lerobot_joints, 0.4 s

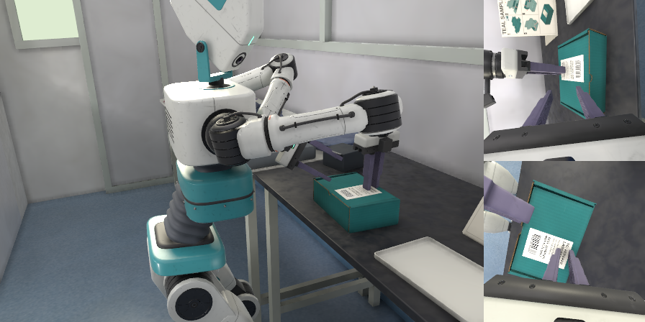R joints 102 26 -103 87 -75 79 -42, 500 -91 93, -1 10 -99, 98 18 0, 20. L joints 109 -1 -109 132 -134 98 50, 400 -33 142, 83 -12 -55, -56 -10 -82, 60. Torso joints 303. Base. Camera -151 -1085 575, 24 92 -32, 96 -27 -5
{"right_j1.pos": 102.0, "right_j2.pos": 26.2, "right_j3.pos": -103.1, "right_j4.pos": 86.5, "right_j5.pos": -74.9, "right_j6.pos": 78.6, "right_j7.pos": -42.3, "right_grip.pos": 16, "left_j1.pos": 108.7, "left_j2.pos": -1.2, "left_j3.pos": -109.2, "left_j4.pos": 132.4, "left_j5.pos": -134.2, "left_j6.pos": 98.2, "left_j7.pos": 50.4, "left_grip.pos": 47, "t1.pos": 302.5, "forward.pos": 0.0, "left.pos": 0.0, "turn_left.pos": 0.0}

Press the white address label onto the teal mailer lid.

{"right_j1.pos": 104.7, "right_j2.pos": 27.8, "right_j3.pos": -101.1, "right_j4.pos": 86.0, "right_j5.pos": -72.4, "right_j6.pos": 82.5, "right_j7.pos": -44.0, "right_grip.pos": 34, "left_j1.pos": 110.6, "left_j2.pos": 0.1, "left_j3.pos": -106.0, "left_j4.pos": 132.8, "left_j5.pos": -131.3, "left_j6.pos": 98.3, "left_j7.pos": 48.4, "left_grip.pos": 47, "t1.pos": 302.0, "forward.pos": 0.0, "left.pos": 0.0, "turn_left.pos": 0.0}
